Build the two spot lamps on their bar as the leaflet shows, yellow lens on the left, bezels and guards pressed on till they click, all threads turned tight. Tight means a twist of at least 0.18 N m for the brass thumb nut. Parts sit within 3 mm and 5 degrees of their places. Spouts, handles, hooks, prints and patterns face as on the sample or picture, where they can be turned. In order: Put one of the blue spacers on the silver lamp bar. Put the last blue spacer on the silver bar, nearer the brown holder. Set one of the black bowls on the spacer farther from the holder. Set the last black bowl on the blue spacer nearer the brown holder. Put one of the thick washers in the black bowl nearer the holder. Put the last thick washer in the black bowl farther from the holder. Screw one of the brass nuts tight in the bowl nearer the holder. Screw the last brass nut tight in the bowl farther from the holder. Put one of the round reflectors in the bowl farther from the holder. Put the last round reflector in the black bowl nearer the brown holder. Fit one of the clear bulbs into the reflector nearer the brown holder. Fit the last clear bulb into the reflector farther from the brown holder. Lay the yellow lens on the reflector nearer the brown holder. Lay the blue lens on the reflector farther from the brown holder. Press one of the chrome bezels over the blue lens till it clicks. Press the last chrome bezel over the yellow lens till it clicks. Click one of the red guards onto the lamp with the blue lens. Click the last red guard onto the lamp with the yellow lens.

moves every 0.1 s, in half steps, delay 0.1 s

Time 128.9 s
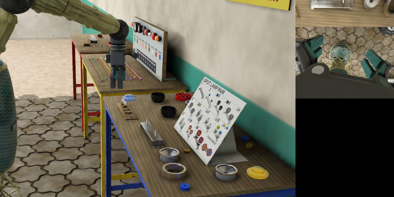C518 R477613646500600500497500400112e402519559

hold
R500496500
R500488500e500488500
R498476501e500474500
R498464501e501462502
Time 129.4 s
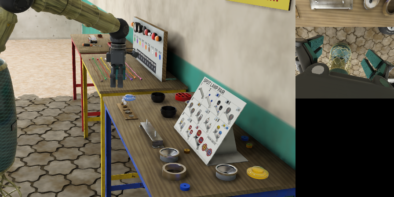C518 R477611646499600500497500400112e402518558

R498456501e500458500
R501446502e497456499
R500448500e496456500
R500454500e498458501
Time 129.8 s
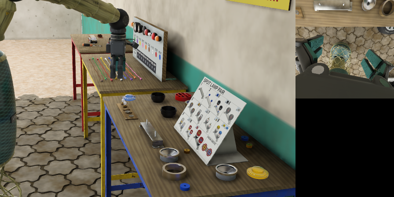C518 R477601646500600500497500400112e402509558

R498462501e503460501
R501462502e503460501
R500460500e500458500
R500458500e500458500
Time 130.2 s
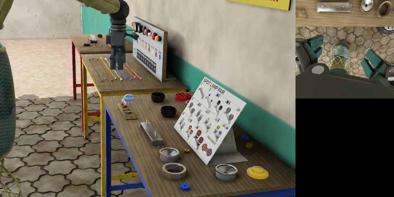C518 R477592646499600500497500400112e402500558

R498456501e500458500
R500458500e500458500
R500460500e500458500
R498462501e500458500
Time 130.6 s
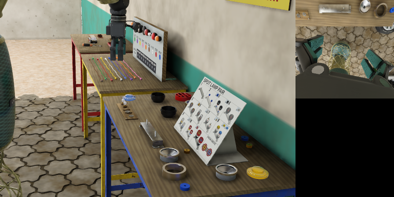C518 R477584646500600500497500400112e402491558

R498460501e500458500
R500458500e500458500
R500458500e500458500
R500460500e502458499
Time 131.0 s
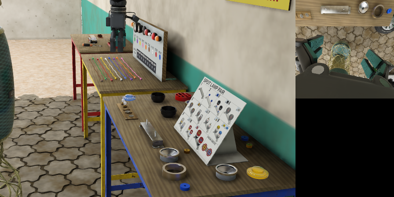C518 R477575646500600500497500400112e402482558

R501468502e504460500
R501478502e504472503
Re501488502
hold
